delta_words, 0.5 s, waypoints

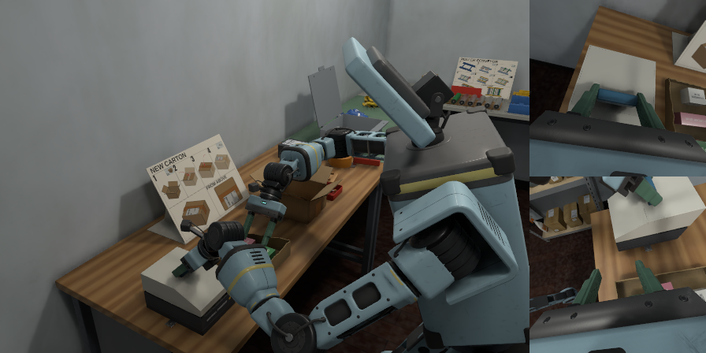R -37 698 1052, -36 74 -57, -85 -1 52, 61. L -226 718 950, -60 71 37, 52 0 85, 64. Base. Camera 859, 0 43 90, 100 1 0

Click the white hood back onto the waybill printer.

R right 0 L right 1 down 19 close 10 B500500500
